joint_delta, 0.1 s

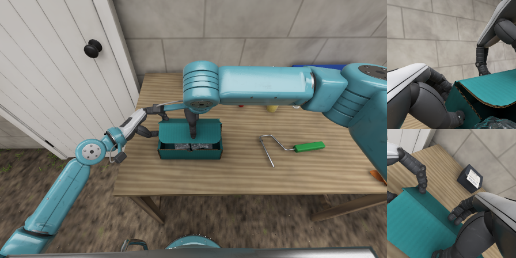R joints 86 16 -88 107 52 -93 90, 453 -7 155, -15 0 -99, 99 -2 -15, 62, tips 15 9 124, 21 84 125, 4 86 125. L joints 8 25 -16 110 71 -31 -8, 484 92 118, 24 -76 -60, -84 15 -53, 28, tips 14 -27 123, 21 -69 124, 3 -72 124. Torso joints 330. Base. Head -1 53. Camera 134 -1 557, 60 -1 -80, -2 -100 0

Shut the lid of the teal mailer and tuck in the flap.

R489501454557387486565491t500505500i500495500m500495500 L500499500499499501500497t501498500i500503499m501500500 B500500500 E501500
